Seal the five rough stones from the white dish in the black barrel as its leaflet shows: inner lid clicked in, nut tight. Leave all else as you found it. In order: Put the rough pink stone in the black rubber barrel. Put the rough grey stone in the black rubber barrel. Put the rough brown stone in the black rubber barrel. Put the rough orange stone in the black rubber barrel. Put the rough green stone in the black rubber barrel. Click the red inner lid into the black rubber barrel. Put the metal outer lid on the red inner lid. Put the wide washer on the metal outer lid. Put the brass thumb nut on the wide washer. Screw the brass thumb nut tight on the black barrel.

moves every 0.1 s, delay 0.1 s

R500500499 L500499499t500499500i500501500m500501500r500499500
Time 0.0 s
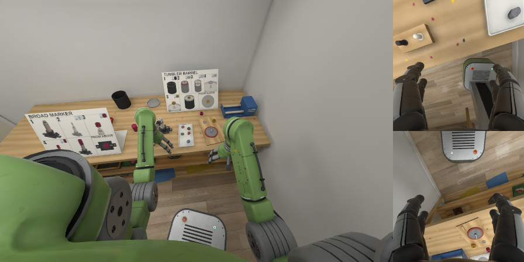C553 R536648315500600500402500521126t518426647i518574647m482574647r482426647e551613244 L446666345500600500598500479126t518574647i518426647m482426647r482574647e455626272

R504501499500501500500 L505500500498510501500t500494500i500506500m500506500r500494500
R511502500500504500500 L511502500496525502500t500488500i500512500m500512500r500488500
R521504501500507500500 L517503501494536503500t500489500i500512500m500512500r500488500
R531507501500510500500 L520503501493542504500t500491500i500511500m500511500r500489500
R531507501500511500500 L521503501493544506500t500494500i500511500m500511500r500489500
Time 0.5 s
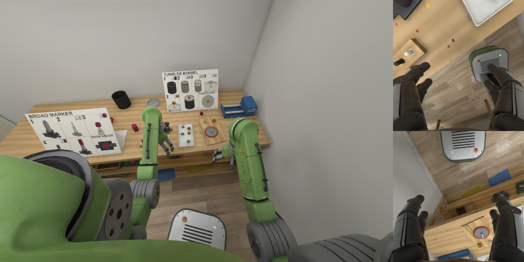C553 R544650315500600500405500531126t518426647i518574647m482574647r482426647e552614244 L453667346494600493577500436105t518561647i518440647m482440647r482560647e457625276

R523506500500508500500 L521503500494545507500t500495500i500511500m500511500r500489500
R513503499501505499500 L521504499496545508500t500495500i500511500m500511500r500489500
R505501499501502499500 L521504499498544508500t500493500i500511500m500511500r500489500
L519503499499542508500t500492500i500511500m500511500r500489500
L517503499499539508500t500491500i500512500m500512500r500488500
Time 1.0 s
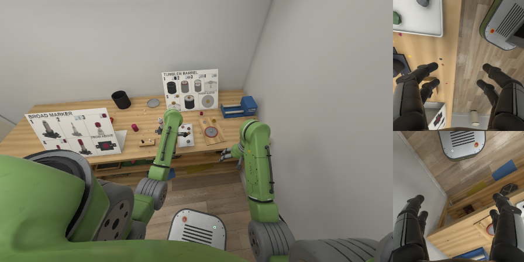C553 R550651316500600500408500538126t518426647i518574647m482574647r482426647e553616244 L463669346474597500504501400079t518551647i518456647m482456647r482544647e462632275

L513502499500528506500t500491500i500512500m500512500r500488500
R500499499 L506501499500513502500t500491500i500512500m500512500r500488500
L501500499500503500500t500492500i500512500m500512500r500488500
Lt500490500i500507500m500507500r500493500
Lt500488500i500506500m500506500r500494500
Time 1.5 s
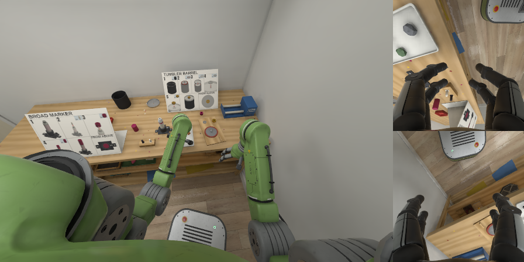C553 R550651316500600500408500538126t518426647i518574647m482574647r482426647e553616244 L466670346470595507478500402048t518537647i518473647m482473647r482527647e463636273

Lt500488500i500504500m500504500r500496500
Lt500497499i500507498m500507498r500493498
R500499498 L499499498t500488496i500520493m500520493r500480493
Lt500498500i500501500m500501500r500499500
Lt500491498i500508498m500508498r500492498
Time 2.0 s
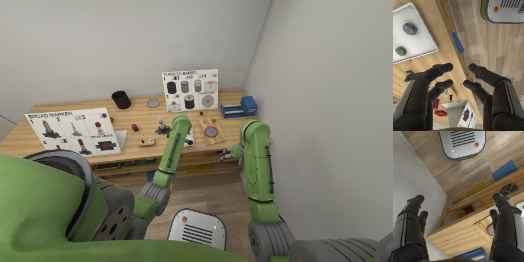C553 R550651316500600500408500538126t518426647i518574647m482574647r482426647e553616243 L466670346470595507479500402019t518522645i518487643m482487643r482513643e462636273

Lt500501501i500490503m500490503r500510503
Lt500501501
B500501499
B502506495
B505515486
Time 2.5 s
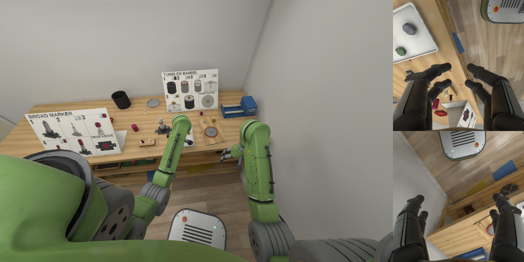C553 R550651316500600500408500538126t518426647i518574647m482574647r482426647e552616244 L466669346470595507479500402029t518523647i518478646m482478646r482522646e462636273

B508525477
B511534468
B514543461
B517550454
B519555448
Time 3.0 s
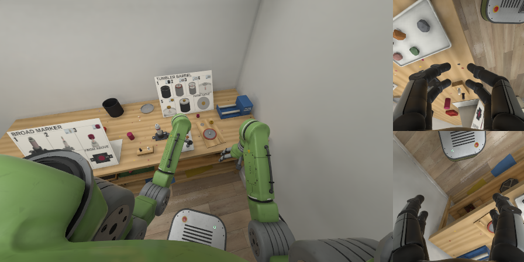C553 R550651316500600500408500538126t518426647i518574647m482574647r482426647e552616244 L466669347470595507479500402030t518523647i518477646m482477646r482523646e462636274

B520558444
B521561443
B521562442
B521561443
B520558446
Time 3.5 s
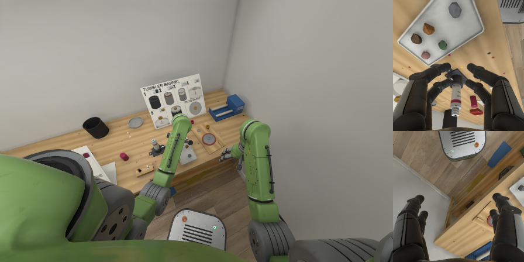C553 R550651316500600500408500538126t518426647i518574647m482574647r482426647e553616244 L466670346470595507479500402030t518523647i518477646m482477646r482523646e463636273

B519553450
B516547455
B513540462
B510532470
B507523479
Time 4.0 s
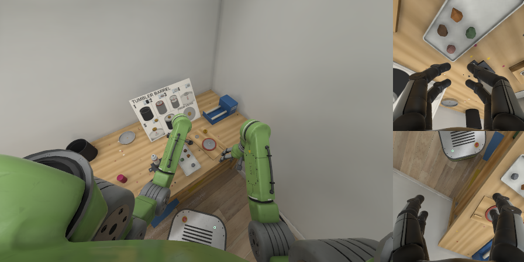C553 R551651315500600500408500538126t518426647i518574647m482574647r482426647e554616242 L467670346470595506479500402030t518523647i518477646m482477646r482523646e464636272

B504513488
hold
hold
hold
hold
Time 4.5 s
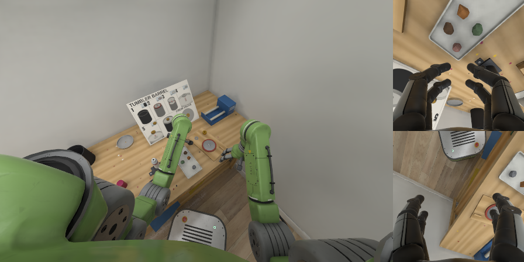C553 R550651316500600500408500538126t518426647i518574647m482574647r482426647e552616243 L466669346470595507479500402030t518523647i518477646m482477646r482523646e462636273

hold
hold
L500507501
L502515501
L504518501
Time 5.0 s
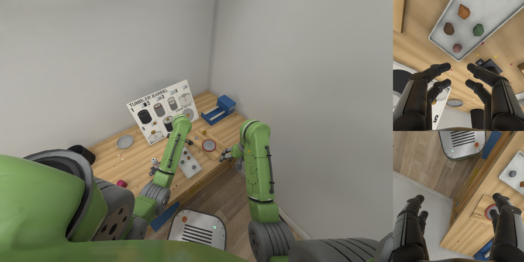C553 R550651316500600500408500538126t518426647i518574647m482574647r482426647e553616243 L467673347470595506479500402030t518523647i518477646m482477646r482523646e463637273

L504516501
L502509501
L500503500
hold
hold
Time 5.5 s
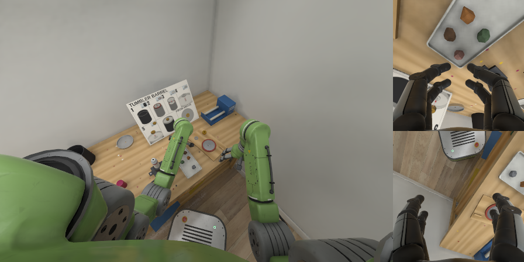C553 R550651316500600500408500538126t518426647i518574647m482574647r482426647e553616243 L467678347470595507479500402030t518523647i518477646m482477646r482523646e463639273

L501509498
L502519498
L501522499
L500518499t500497500i500502500m500502500r500498500
L500512498t500492500i500507500m500507500r500493500
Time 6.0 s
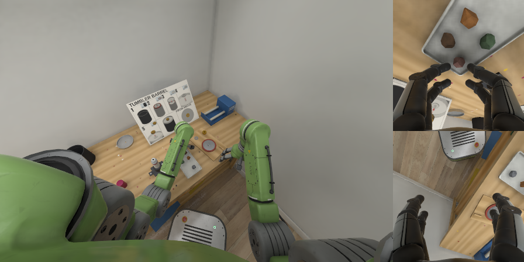C553 R550651316500600500408500538126t518426647i518574647m482574647r482426647e553616243 L468686347470595506479500402029t518523647i518478646m482478646r482522646e462641271

L500505499t500498500i500502500m500502500r500498500
Lt500496499i500506499m500506499r500494499
Li500505498
L500501499t500496499i500506499m500505499r500495499
hold
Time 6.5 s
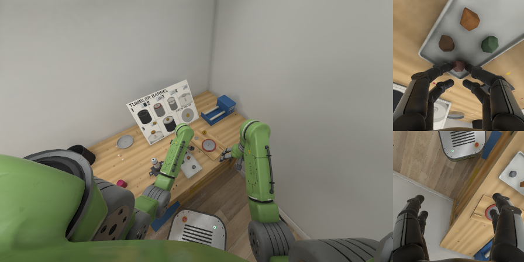C553 R550651316500600500408500538126t518426647i518574647m482574647r482426647e553616244 L468687347470595507479500402021t518519646i518482646m482485645r482515645e462641271

L500501499
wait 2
L498493501
L494484504
L482476510500498500500t500496499
L468474513500497500500i500503499m500501500r500499500
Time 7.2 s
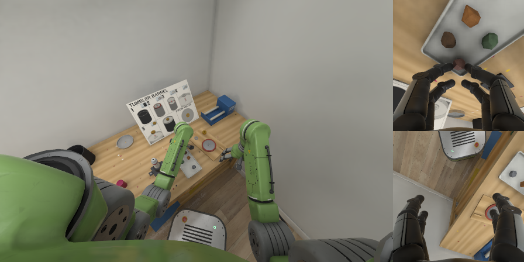C553 R550651316500600500408500538126t518426647i518574647m482574647r482426647e553616243 L466683349470595507479500402015t518516646i518485646m482486645r482514645e462639273

L455475511500497500500t500498500r500498500
L446477505500497500500t500498501i500501501m500501501r500499501
L442480500500497501500t500499500i500502500m500501500r500499500
L441482497500497501500t500500501i500499501m500499501r500501501
L452487496t500499500i500501500m500501500r500499500
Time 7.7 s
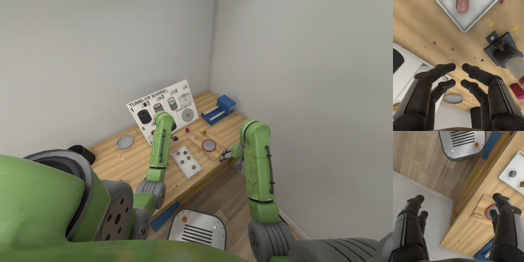C553 R550651316500600500408500538126t518426647i518574647m482574647r482426647e553616243 L439671352470595505484500401010t518513646i518487646m482487646r482512646e456637277

L477493497500499501500t500501501i500498501m500498501r500502501
L495498498t500499500i500502500m500502500r500498500
Lt500500501i500499501m500499501r500501501
L501499499500500500500t500499500i500501500m500502500r500498500
L506500499500507500500t500501500i500499500m500499500r500501500
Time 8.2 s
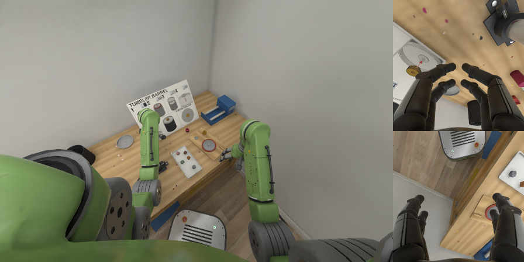C553 R550651316500600500408500538126t518426647i518574647m482574647r482426647e553616243 L430668351470595504486500401010t518513647i518487646m482487646r482513647e455637277

L515503498500516500500t500505500i500495500m500495500r500505500
L525505496500526500500t500509500i500491500m500490500r500510500
L533506496501535500500t500509500i500491500r500510500
L537507496501539500500m500494500
L538508497500540500500m500497500
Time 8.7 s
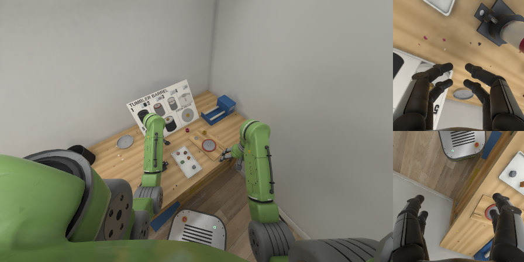C553 R550651316500600500408500538126t518426647i518574647m482574647r482426647e553616243 L442671351474595517445500417027t518522647i518479646m482479646r482521646e457641268

L538508497500541500500
L537508497500541500500i500499500
L537508497500541500500
L537508497500541499500
L532506497500536499500
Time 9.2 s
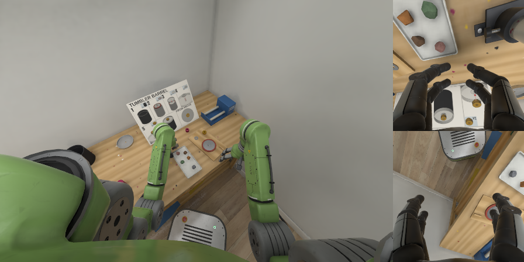C553 R550651316500600500408500538126t518426647i518574647m482574647r482426647e553616243 L463675350492595530403499477030t518523647i518477646m482477647r482523646e457643260

L525505498500528499500
L515503499500517499500
hold
L501499499
hold
